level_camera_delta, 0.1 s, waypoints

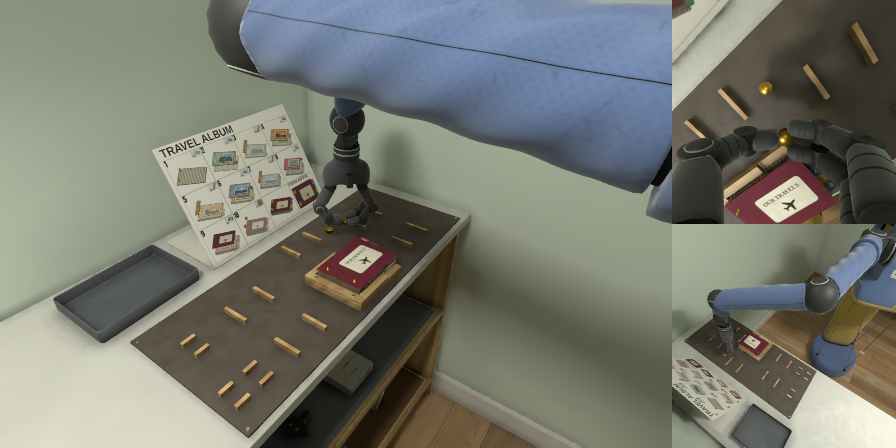R 21 575 923, -1 100 1, 98 1 18, 9, tips 0 -17 158, 15 13 160, -15 14 160. Base. Camera 633, 0 53 85, 100 0 0

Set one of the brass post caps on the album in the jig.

R503493484499481500491t500503499i500498499m500497499 B500500500
